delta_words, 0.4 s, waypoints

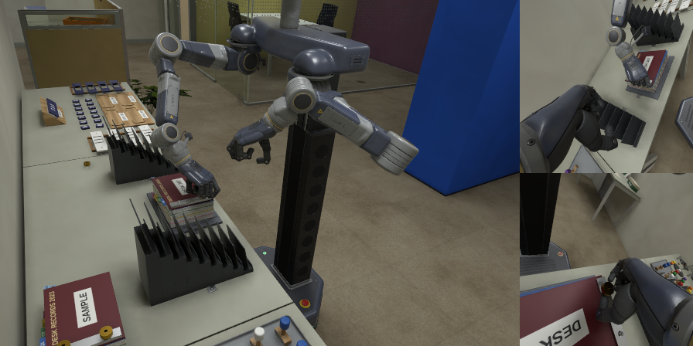R -145 699 1045, 0 100 0, 96 0 -29, 20, tips 16 22 106, 17 71 107, 6 44 74, -10 40 66, -22 39 59. L 1 479 888, 0 100 0, 99 1 -12, 23, tips 17 -20 106, 17 -73 108, 6 -43 74, -10 -40 66, -21 -39 60. Base. Camera 795, 3 49 87, 100 -6 0

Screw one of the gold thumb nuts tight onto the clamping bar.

R up 1 cw 2 close 7t501505500i501495500m500500500r500500501l500500499 L right 0 tipaway 0 open 1t499500500i500500500m500500499r500500500l500500500 B500500500
